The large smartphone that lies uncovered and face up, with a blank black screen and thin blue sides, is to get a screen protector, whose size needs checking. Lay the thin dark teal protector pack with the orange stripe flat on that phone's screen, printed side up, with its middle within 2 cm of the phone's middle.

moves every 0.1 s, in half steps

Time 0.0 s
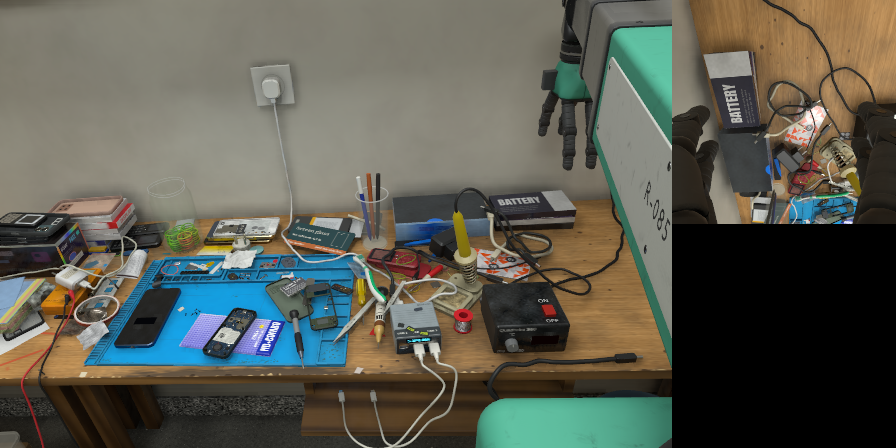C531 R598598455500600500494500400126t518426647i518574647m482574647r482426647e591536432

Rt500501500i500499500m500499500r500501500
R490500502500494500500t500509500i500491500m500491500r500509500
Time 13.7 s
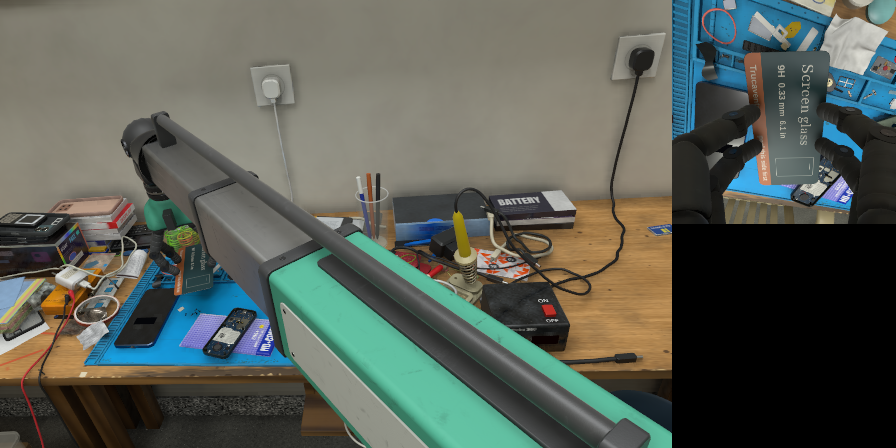C531 R420632436502600504598497517049t518472646i518537647m482538647r482471646e433571413

R409500440496532503500
R425500450495526502500
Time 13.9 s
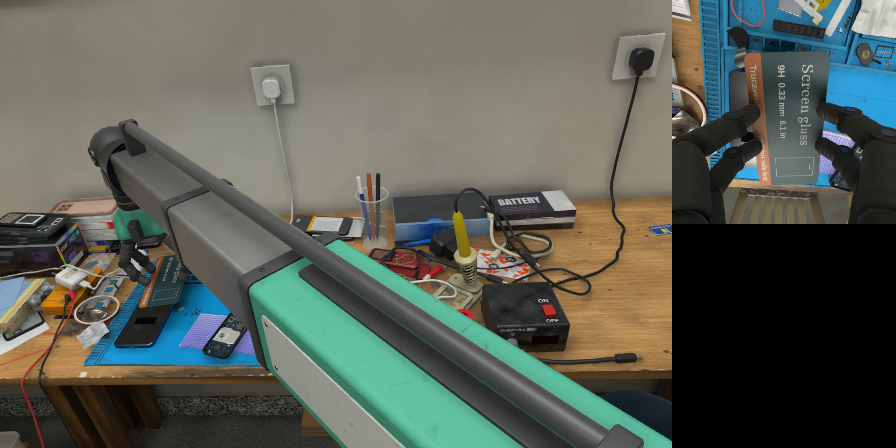C531 R410632429502600502600498505049t518472646i518537647m482538647r482471646e424571408

R445500463496520503500
R464500477498514504500
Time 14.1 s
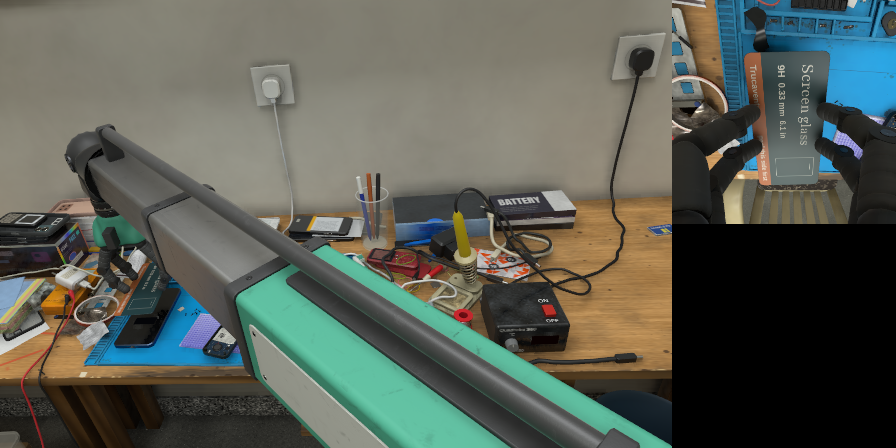C531 R403632424502600501600498497049t518472646i518537647m482538647r482471646e419571405

R483498489
R495500497
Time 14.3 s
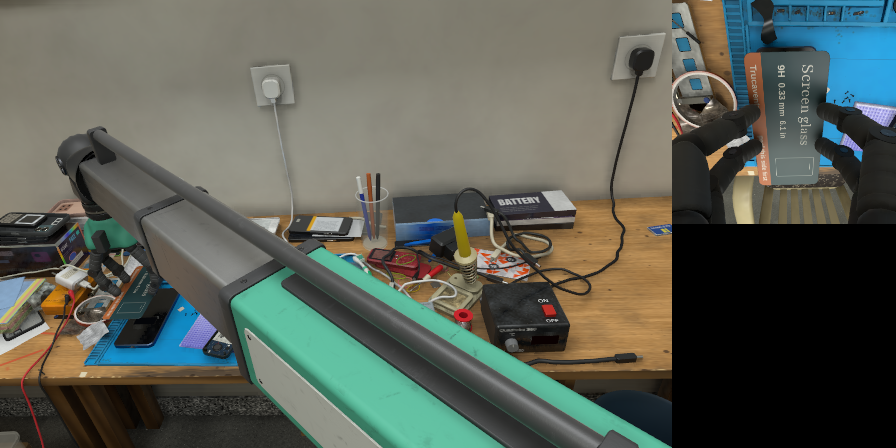C531 R401632423501600500600499494049t518472646i518537647m482538647r482471646e417571404

hold
hold
hold
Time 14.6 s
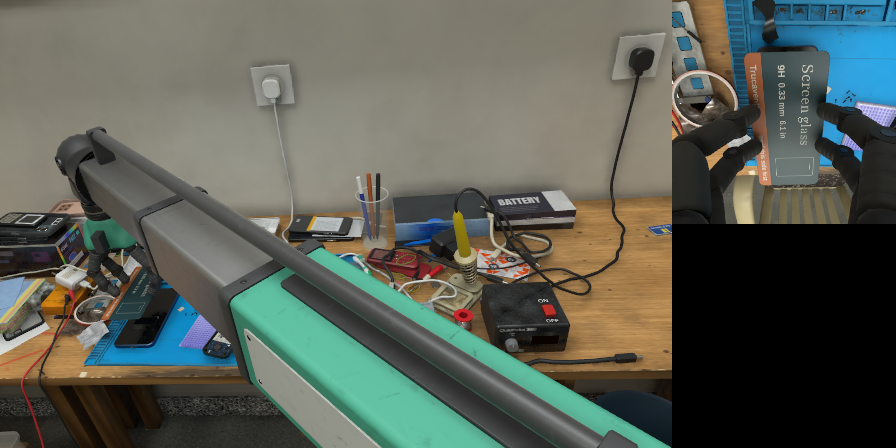C531 R401632423501600500600499494049t518472646i518537647m482538647r482471646e417571404

R500510500e499510502
R500526500e499526502
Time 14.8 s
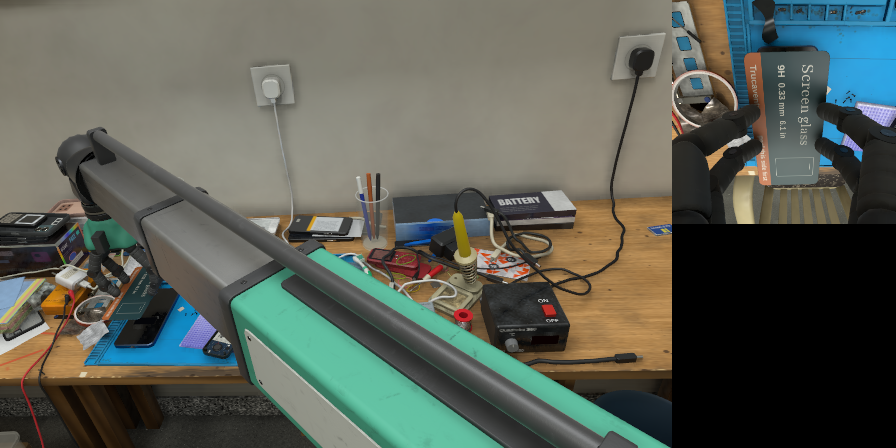C531 R401633423501600500600500495049t518472646i518537647m482538647r482470646e417571404

R500542500e499538502
R500550500e499544502
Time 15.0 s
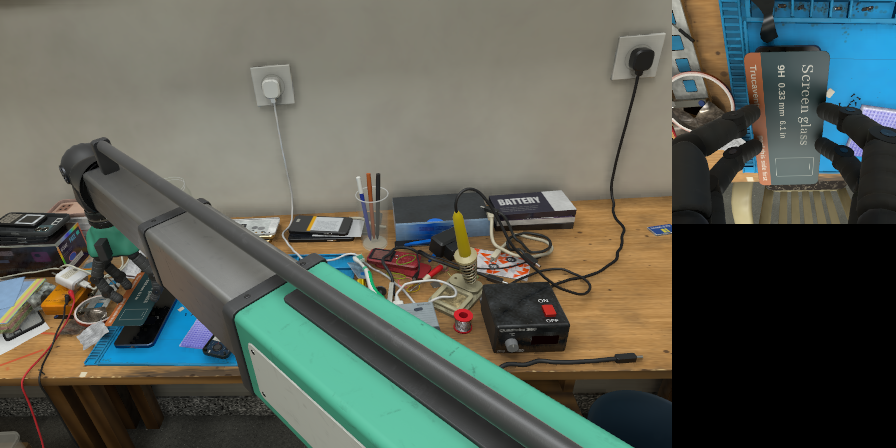C531 R401637423500600500600500495049t518472646i518537647m482538647r482470646e417576404

R500550500e499544502
R500546500e499544502
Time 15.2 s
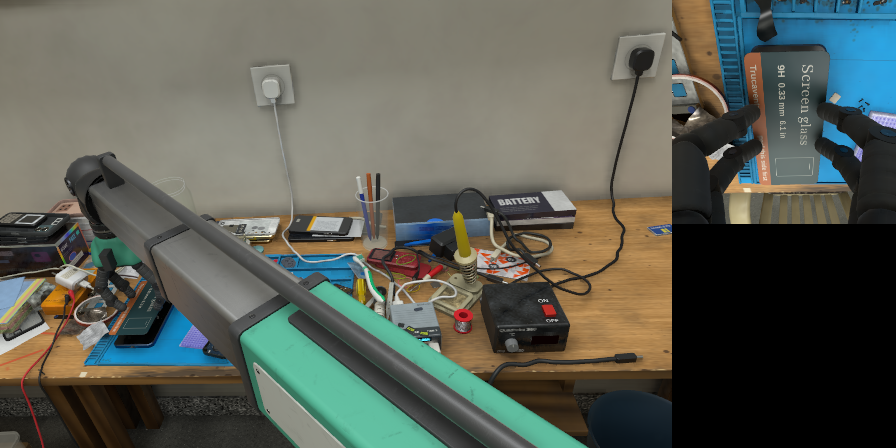C531 R401642423500600500600500495049t518472646i518537647m482538647r482470646e417581404

R500532500e499532502
hold
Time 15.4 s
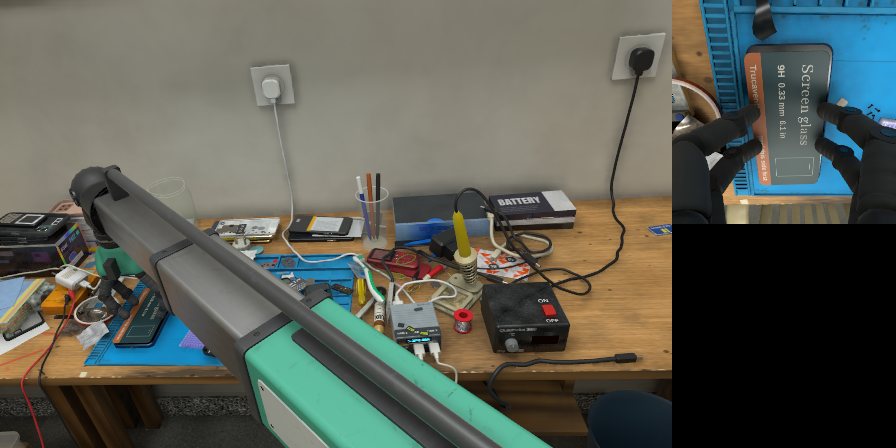C531 R401646423501600500600500495049t518472646i518537647m482538647r482470646e417585404

hold
hold
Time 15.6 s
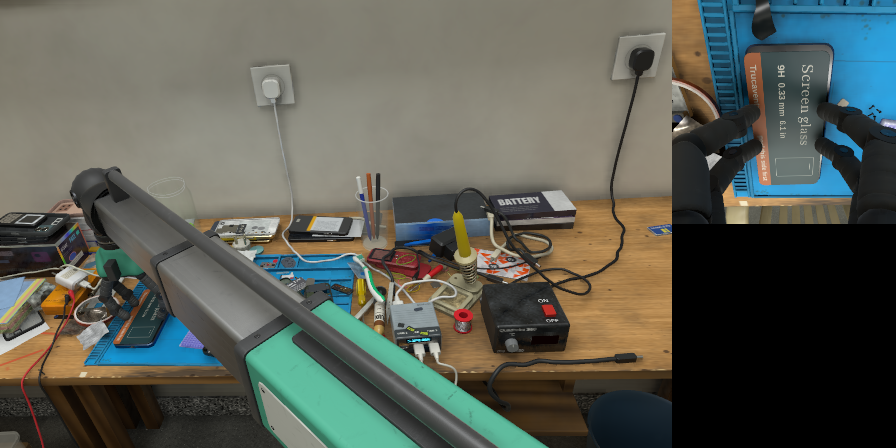C531 R401646423501600500600500495049t518472646i518537647m482538647r482470646e417585404

Rt500505498i500491498m500491498r500507498
Rt500494500i500500499m500500499r500495500
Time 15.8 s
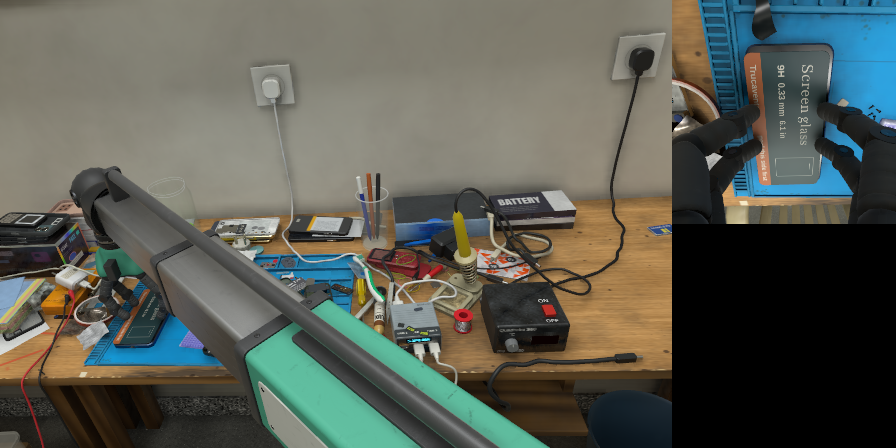C531 R401646423501600500600500495050t518471646i518537647m482537647r482470646e417585404

Rt500483500i500508500m500508500r500485500
Rt500482500i500511500m500511500r500483500
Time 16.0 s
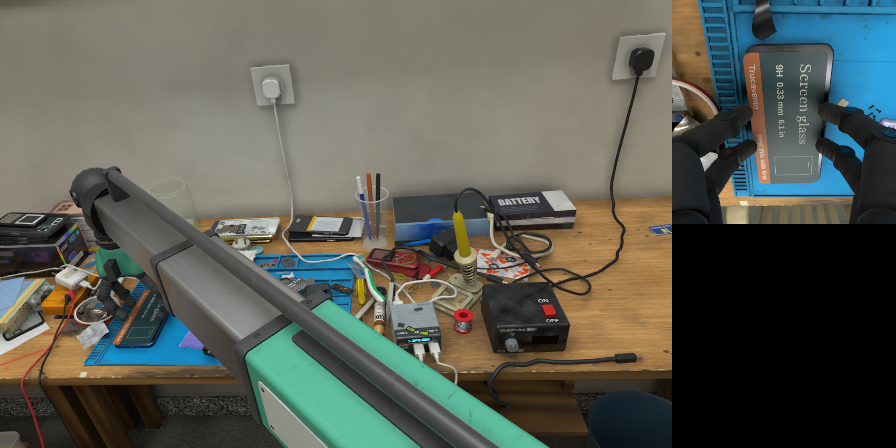C531 R401646423501600500600500495064t518461647i518541647m482541647r482462647e417585404

Rt500487500i500511500m500510500
Rt500495500i500505500m500505500
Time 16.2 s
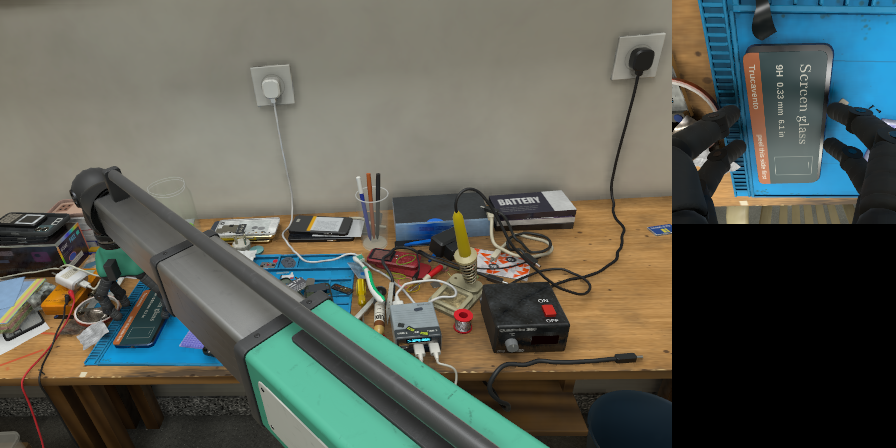C531 R401646423501600500600500495078t518453646i518547647m482547646r482454646e417585404

Rr500498500
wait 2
R500498500
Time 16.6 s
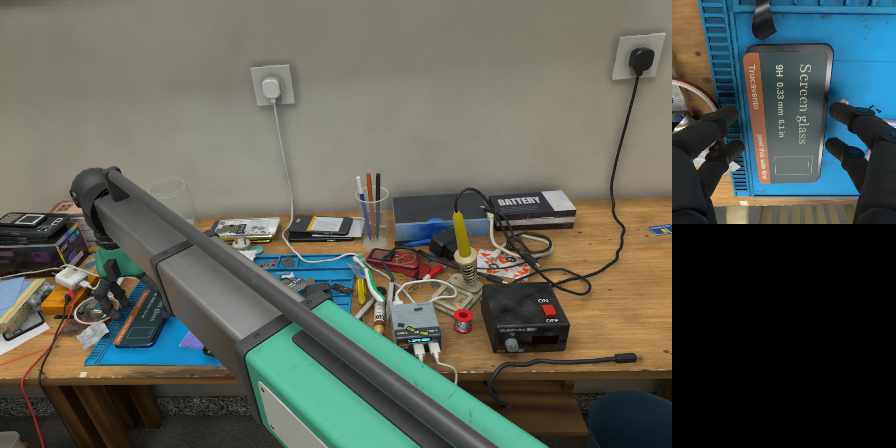C531 R401646423501600500600500495080t518452647i518548647m482548647r482452646e417585404

R500490500e499490502
R500476500e499476502
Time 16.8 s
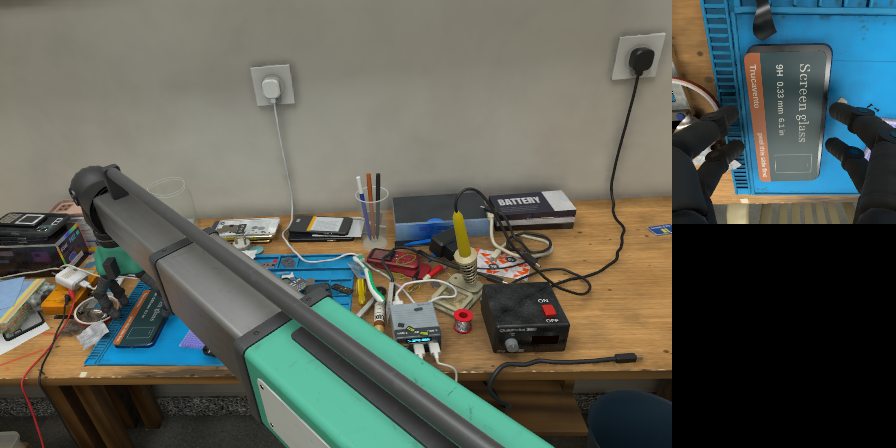C531 R401645423501600500600499495080t518452647i518548647m482548647r482452646e417584404

R500460500e499464502
R500448500e499456502
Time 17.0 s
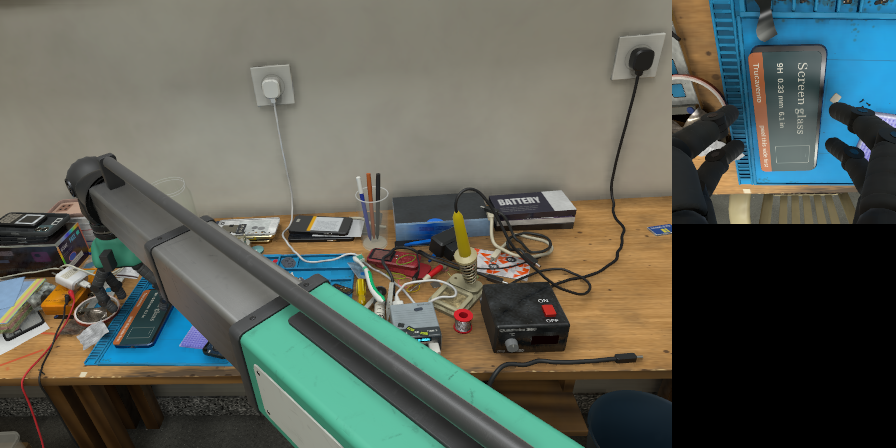C531 R401640423501600500600500495080t518452647i518548647m482548647r482452646e417580404

R500444500e499456502
R500444500e499456502
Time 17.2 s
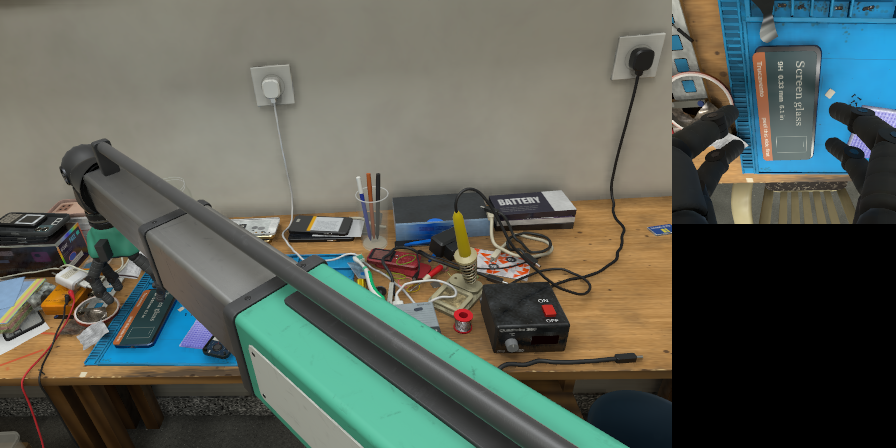C531 R401635423501600500600499495080t518452647i518548647m482548647r482452646e417575404

R500442500e499456502
R500444500e499456502
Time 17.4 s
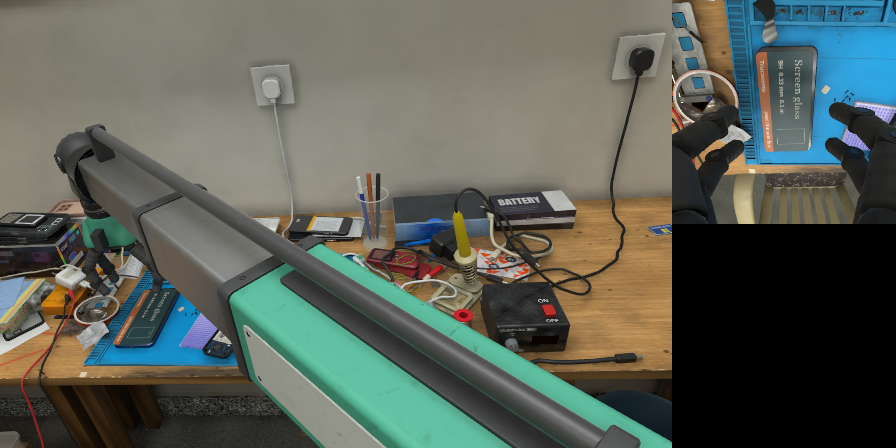C531 R401630423501600500600499495080t518452647i518548647m482548647r482452646e417570404

R500444500e499456502
R500444500e499456502
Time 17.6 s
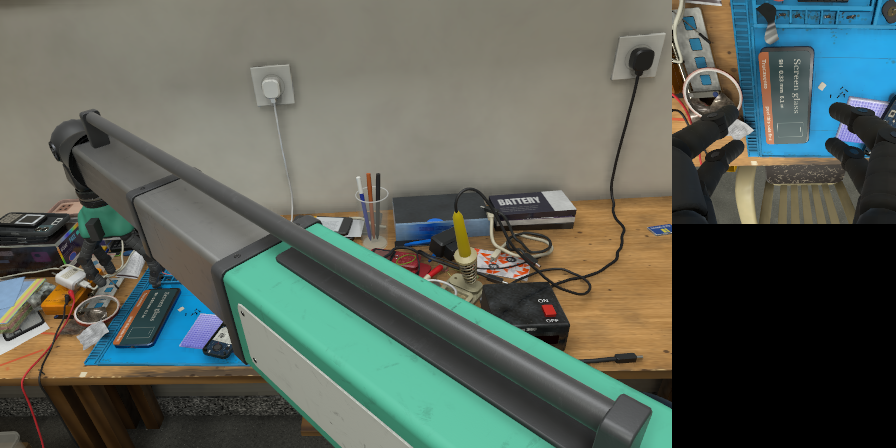C531 R401625423501600500600499495080t518452647i518548647m482548647r482452646e417565404

R500450500e499456502
R500462500e499462502
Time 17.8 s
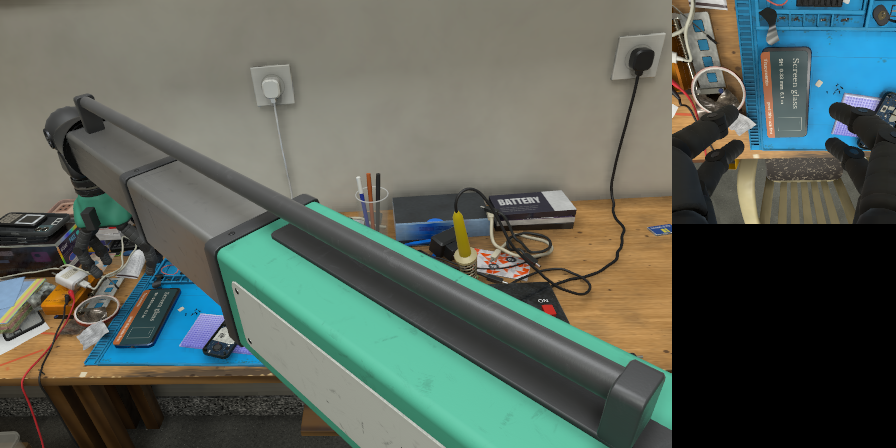C531 R401620423501600500600499495080t518452647i518548647m482548647r482452646e417560404

R500480500e499480502
hold
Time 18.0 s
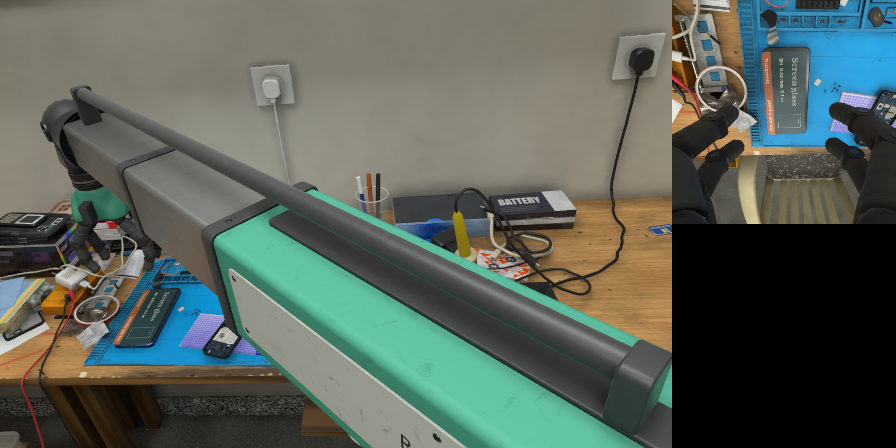C531 R401619423501600500600500495080t518452647i518548647m482548647r482452646e417557404

hold
hold
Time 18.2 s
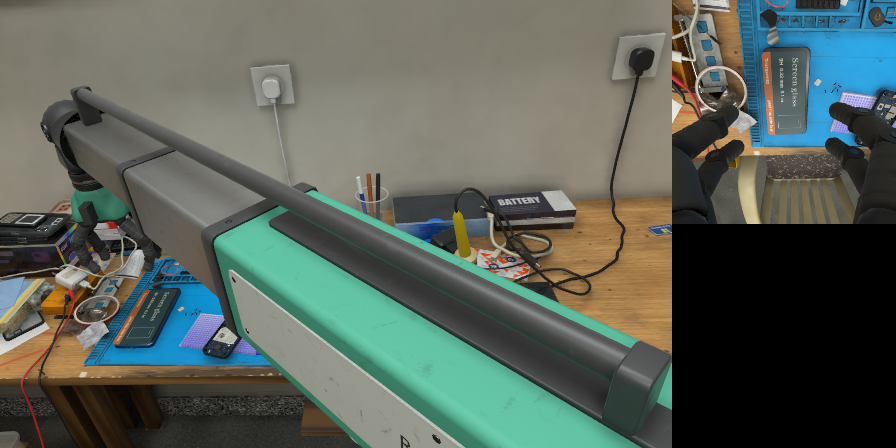C531 R401619423501600500600500495080t518452647i518548647m482548647r482452646e417557404

hold
hold
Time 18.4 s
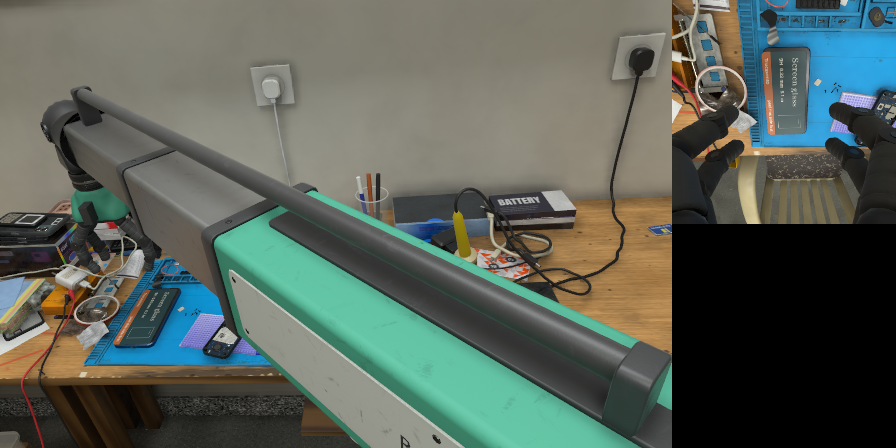C531 R401619423501600500600500495080t518452647i518548647m482548647r482452646e417557404

hold
hold
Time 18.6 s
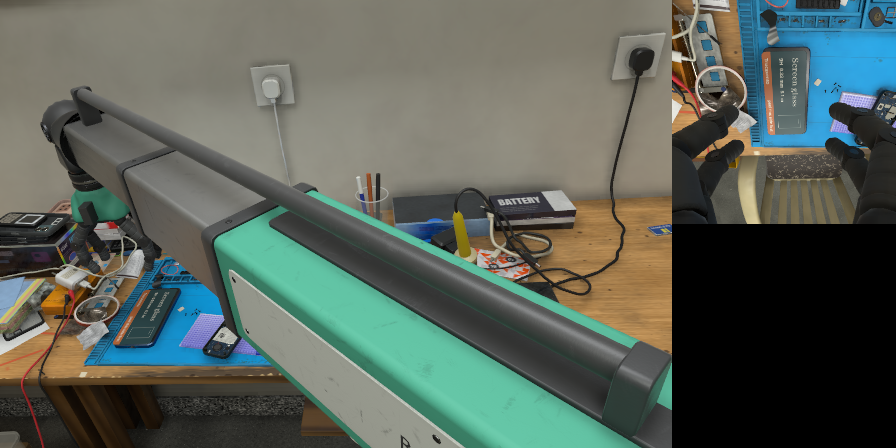C531 R401619423501600500600500495080t518452647i518548647m482548647r482452646e417557404

hold
hold
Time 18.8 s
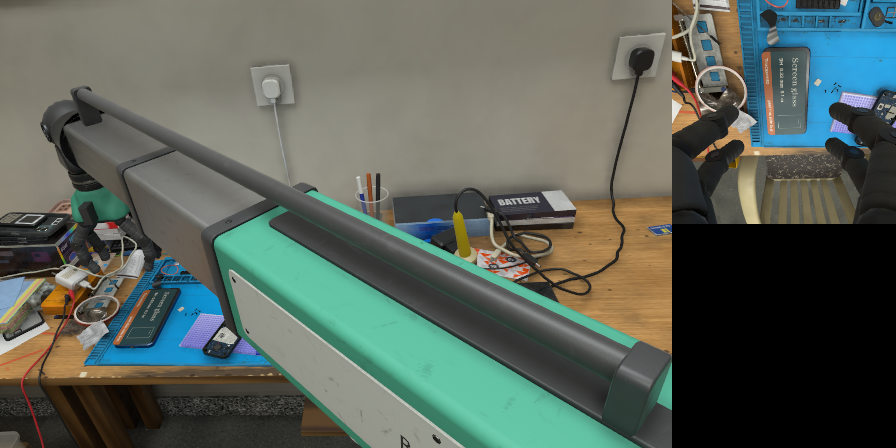C531 R401619423501600500600500495080t518452647i518548647m482548647r482452646e417557404

done
